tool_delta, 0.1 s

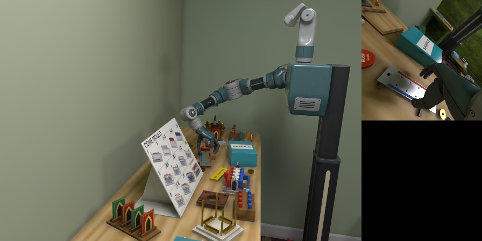R 154 559 1644, 0 100 1, 100 0 -6, 65, tips 15 7 125, 23 87 126, 6 87 126, -10 40 66, -21 40 59. Base. Camera 617, 1 24 97, 100 -3 0

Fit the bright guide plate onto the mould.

R500499503500500500501t500500500i500500500m500500500r500500500l500500500 B500500500
